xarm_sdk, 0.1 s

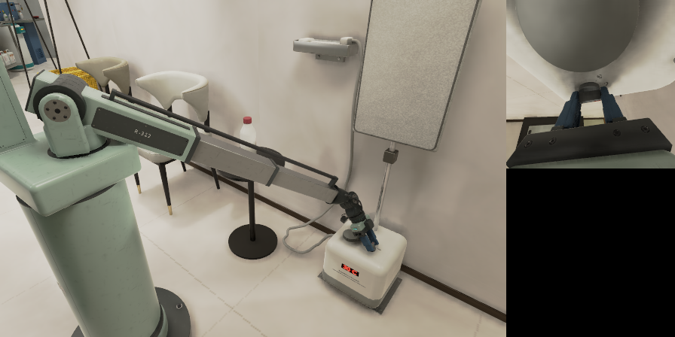R 789 -668 283, -5 -60 -80, 100 -9 0, 38. Camera -287 -874 1231, 69 53 -49, 60 -80 -3
arm.set_servo_cartesian([789.4, -667.9, 283.1, 179.9, 37.2, 84.6])
arm.set_gripper_position(343)

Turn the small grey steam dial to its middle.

arm.set_servo_cartesian([789.3, -668.3, 283.1, 179.9, 37.2, 85.1])
arm.set_gripper_position(506)
